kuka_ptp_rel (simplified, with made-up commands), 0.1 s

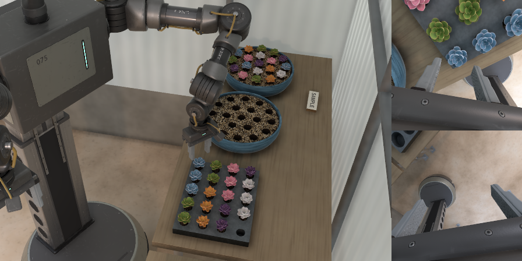R joints -29 142 36 98 -78 42 132, 481 -411 485, 0 0 -100, 0 -100 0, 110. L joints 91 38 -121 118 -62 -13 150, 421 269 101, 0 0 -100, -29 -96 0, 52. Torso joints 821. Base. Camera 1128 -640 1289, -45 57 -69, 77 64 2

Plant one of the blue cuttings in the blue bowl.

L: PTP_REL {A1 -0.39, A2 -0.13, A3 -0.06, A4 -0.30, A5 0.20, A6 -0.27, A7 -0.18}
